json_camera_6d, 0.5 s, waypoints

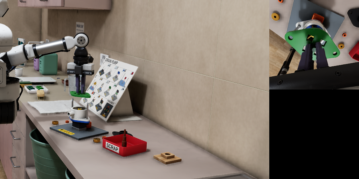R -242 3 1760, -5 98 17, 99 7 -14, 10. Base. Camera 1434, 6 -98 -18
{"arm": {"position": [-0.242, 0.003, 1.760], "rotation": [0.148, -0.165, 0.975, 0.988, 0.074, -0.137], "gripper": 0.010}, "base": [0.000, 0.000, 0.000]}

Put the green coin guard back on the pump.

{"arm": {"position": [-0.242, 0.014, 1.764], "rotation": [0.147, -0.171, 0.974, 0.988, 0.076, -0.135], "gripper": 0.000}, "base": [0.000, -0.001, 0.000]}
